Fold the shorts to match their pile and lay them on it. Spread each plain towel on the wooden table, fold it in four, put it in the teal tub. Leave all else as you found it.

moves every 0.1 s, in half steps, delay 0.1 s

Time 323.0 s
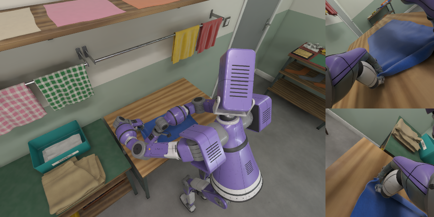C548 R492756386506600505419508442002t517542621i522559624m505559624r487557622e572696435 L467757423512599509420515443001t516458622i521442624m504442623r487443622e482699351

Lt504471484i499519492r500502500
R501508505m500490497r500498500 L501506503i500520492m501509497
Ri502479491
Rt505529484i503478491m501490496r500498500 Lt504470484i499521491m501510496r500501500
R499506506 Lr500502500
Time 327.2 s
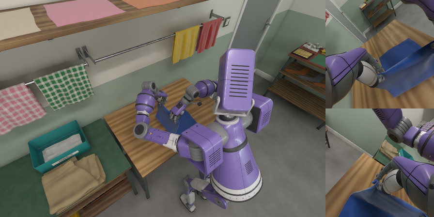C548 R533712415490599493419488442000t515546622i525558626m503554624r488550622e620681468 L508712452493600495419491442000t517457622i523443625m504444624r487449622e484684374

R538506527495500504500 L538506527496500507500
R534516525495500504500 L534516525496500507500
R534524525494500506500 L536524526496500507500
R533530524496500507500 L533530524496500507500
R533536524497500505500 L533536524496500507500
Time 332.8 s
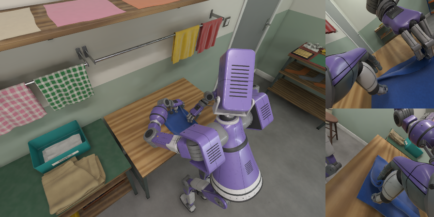C548 R571747441491599494419489443044t515517625i519571625m505581626r488577622e664685457 L545744464527594519423533445045t515483624i521424626m504423625r487423621e495705373

Ri501503500 L495512472511500485500
L497508482508500491500
L501504491
hold
L500500500
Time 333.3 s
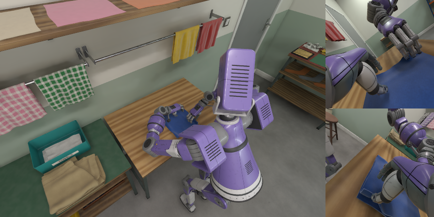C548 R571747441491599494419489443045t515517625i521577625m504577625r488577622e664685457 L544746458537589528428546449045t515483624i521424626m504423625r487423621e495711363

hold
hold
L500506500499500497500
L500510500
L501512498
L500512500
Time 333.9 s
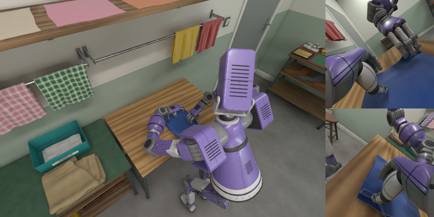C548 R571747441491599494419489443045t515517625i521577625m504577625r488577622e664685457 L544748458538588527428547448045t515483624i521424626m504423625r487423621e496711363

L500512500500502500500
L500512500
L500512500
L500512500
L501510498
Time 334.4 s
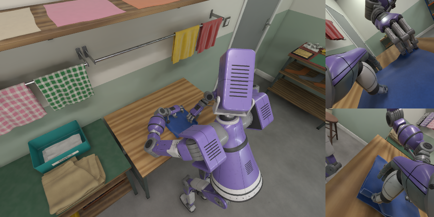C548 R571747441491599494419489443045t515517625i521577625m504577625r488577622e664685457 L544751458539588527428547449045t515483624i521424626m504423625r487423621e497713363

L501512498
L498512499
L500500500
Lt501503501
hold
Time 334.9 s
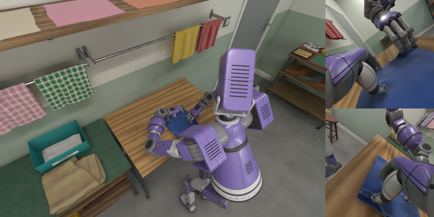C548 R571747441491599494419489443045t515517625i521577625m504577625r488577622e664685457 L544752458539588527428547449043t514481624i521424626m504423625r487423621e497713363

Lt501503500
Lt501503500
hold
Lt501504500
R503500499502500497500
R505500499504500493500
R509502496509500489500
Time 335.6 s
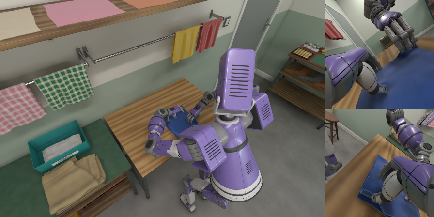C548 R572747441493600495419491442045t515517625i521577625m504577625r488577622e664685457 L544752458539588527428547449044t515482624i521424626m504423625r487423621e497713363

R514504492512500484500 Lt501504501
R517504494514500480500
R518502497515500479500
R520502502514500480500
R520500509512500484500
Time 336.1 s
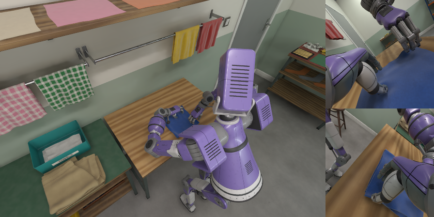C548 R576748441510599507419512443045t515517625i521577625m504577625r488577622e662684459 L544752458539588527428547449044t515483625i521424626m504423625r487423621e497713363

R522500513510500487500 Lt502505500
R522500513509500489500
R523500516506500490500
R523502516503500495500
R523504516501500498500
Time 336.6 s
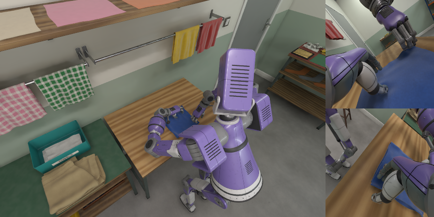C548 R583748445521597514421525444045t515517625i521577625m504577625r488577622e662683459 L544752458539588527428547449045t515483624i521424626m504423625r487423621e497713363

R523506516
R519504515 Lt501504500
R515498511
R514490508
R510480506
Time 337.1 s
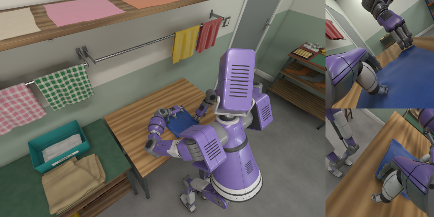C548 R588748448521597514421525444045t515517625i521577625m504577625r488577622e667680457 L544752458539588527428547449045t515483624i521424626m504423625r487423621e497713363

R509474505
R507472504 Lt500504501
R506476501
R503484502
R502490501
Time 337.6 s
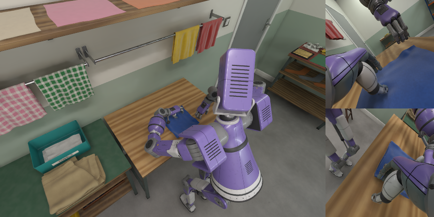C548 R591742449521597515421525444045t515517625i521577625m504577625r488577622e670677456 L544752458539588527428547449045t515483625i521424626m504423625r487423621e497713363

hold
hold
L498500499t500503500
L498490496499496502500
L497478494498492503500t500501500i500501500r500502500
L495468493497490505500t500499500m500501500r500501500
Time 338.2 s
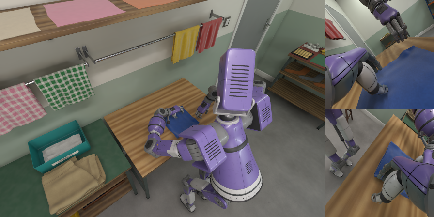C548 R591741449521597514421525444045t515517625i521577625m504577625r488577622e670676456 L544751458538589527428546448046t515484625i521424626m504423625r487423621e497713362

L495468493495490504500t500497500m500502500r500501500
L495468493495492504500t500494499i500504499r500505500
L495468493496492507500t500498500i500501500r500501500
L495468493496490507500t500496500i500502500m500502500
L497470494495492504500t500501500i500499500m500501500
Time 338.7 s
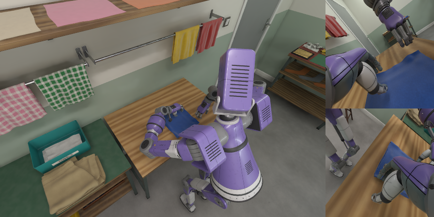C548 R591741449521597514421525444045t515517625i521577625m504577625r488577622e670676456 L543742455531592526431540440040t515480624i521427625m504425625r487427621e491708359

L498482496
L498494499500498500500t500501500m500499500
hold
hold
B499500500
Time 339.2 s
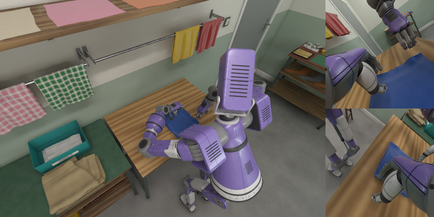C548 R591741449521597514421525444045t515517625i521577625m504577625r488577622e670676456 L542738454528592526433538436040t515481624i521426625m504425625r487425622e488705358

B491496499
B478491498
B467487497
R506498497502500501500 B465486497
B474489498
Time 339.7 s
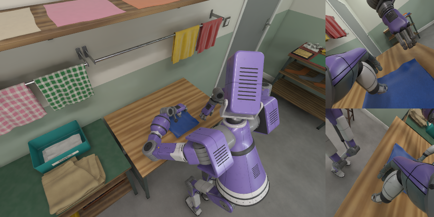C548 R601741443521597514421526445045t515517625i521577625m504577625r488577622e678676451 L552738449528592526432538437040t515481624i521426625m504425625r487425622e496705354

B489495499
hold
hold
hold
hold
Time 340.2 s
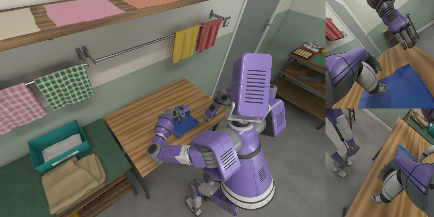C548 R605741441521597515421526445045t515517625i521577625m504577625r488577622e685676447 L556738447528592526432538437040t515481624i521426625m504425625r487425622e502705351

R503500499
hold
hold
hold
R496498500499506502500m500499500 L499500495499494502500
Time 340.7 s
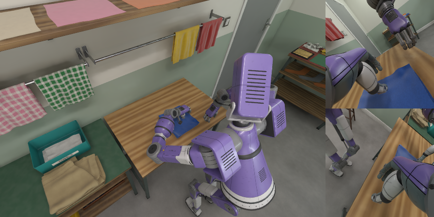C548 R605741441521597515421526445045t515517625i521577625m504577625r488577622e685676447 L556738446528592526432538437040t515481624i521426625m504425625r487425622e502705351

R491498499500512504500t500501500 L495500488497488501500
R487496499500518504500i500499500 L490498481496482502500
R480496498499524506500i500500501r500499500 L486496476494478503500m500501500
R478494499498530508500t500505500i500497500m500498500 L484496472494474503500
R475494499497532510500t500501500i500499500m499500500 L486498469494472503500
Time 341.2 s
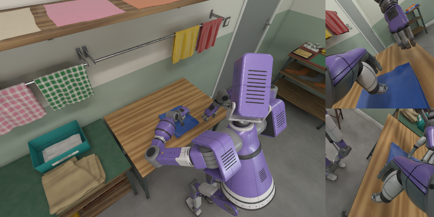C548 R602740440519598510412522459044t515518625i521576626m504576625r488577622e685676447 L554738442522594526442534426040t515481624i521426625m504426625r487425622e500704346

R475494499498532511500m500499500r500499500 L486496469494470503500
R475492499499534509500t500499500i500499500m500499500r500499500 L484496468494470503500r500501500
R475494499498534508500i500499500r500499500 L484496468494470503500t500499500i500501500
R475494499497532510500r500499500 L486498469493470505500
R476494498498532511500t500501500m500499500r500499500 L487498471491470504500
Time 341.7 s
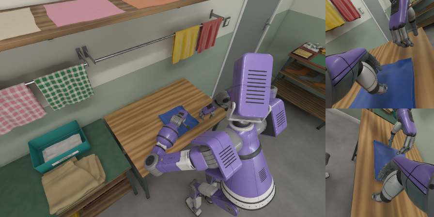C548 R594739440513599503402513489041t515519625i521574625m504575625r488575622e685678446 L549737433512596525465528411039t515480624i521426625m504426625r487426622e499706335

R476496498499534509500i500499500m500499500r500499500 L486498473492470502500i500499500
R476498498499534509500t500505499i500497499r500499500 L487500474494470503500i500500501
R478500499499534509500t500501500i500499500 L489500475494470503500
R479502497500534507500 L491500476494468503500i500501500
R479502497502534508500t500499500 L491502476495468501500m500501500
